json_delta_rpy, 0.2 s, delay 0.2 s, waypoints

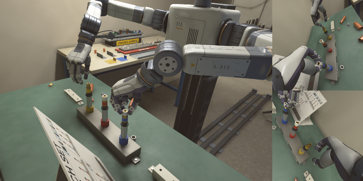R 580 -150 172, 0 0 -100, 87 50 0, 30, tips 15 24 124, 24 69 125, 6 69 125, -10 40 66, -21 39 59. L 574 125 172, 0 -2 -100, -50 86 -1, 11, tips 15 -33 124, 24 -58 126, 6 -60 125, -10 -42 56, -22 -41 51. Base. Camera 879 488 502, -60 -64 -48, -75 66 7

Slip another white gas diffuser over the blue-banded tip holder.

{"right": {"position": {"x": -0.4, "y": 0.4, "z": -0.3}, "thumb": {"thumb_x": -0.6, "thumb_y": 0.1, "thumb_z": 0.0}, "index": {"index_x": 0.0, "index_y": -0.2, "index_z": 0.0}, "middle": {"middle_x": 0.4, "middle_y": 0.0, "middle_z": -0.3}, "ring": {"ring_x": -0.1, "ring_y": 0.0, "ring_z": 0.1}, "little": {"little_x": 0.8, "little_y": 0.2, "little_z": -0.8}}, "left": {"position": {"x": 0.0, "y": 0.0, "z": -2.7}, "rotation": {"roll": 0.9, "pitch": -0.2, "yaw": 0.0}, "grip": 0.00, "thumb": {"thumb_x": 0.0, "thumb_y": -12.0, "thumb_z": -3.0}, "index": {"index_x": -1.7, "index_y": 6.4, "index_z": -2.0}, "middle": {"middle_x": 0.4, "middle_y": 4.7, "middle_z": -1.9}, "ring": {"ring_x": 0.0, "ring_y": -1.0, "ring_z": 0.0}, "little": {"little_x": 0.7, "little_y": 0.8, "little_z": 0.9}}, "base": {"forward": 0.4, "left": -0.6, "turn_left": 0.0}}
